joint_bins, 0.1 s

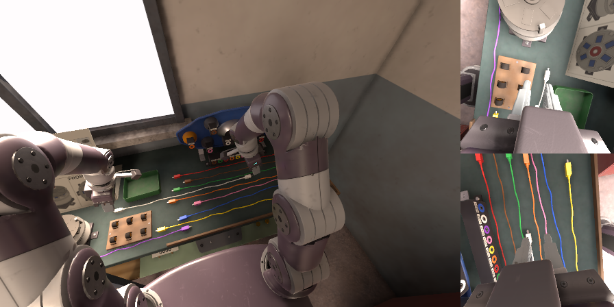R joints -2 17 5 120 -27 40 113, 402 -241 112, 3 -29 -96, -100 -1 -3, 25. L joints 6 15 9 117 -27 40 108, 400 288 116, 2 30 -95, 100 3 3, 25. Torso joints 630. Base. Camera 18 -23 684, 64 -19 -75, -29 -96 0

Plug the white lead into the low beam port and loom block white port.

125 139 130 119 124 128 134 69 128 139 130 118 124 128 133 69 128 128 128 128
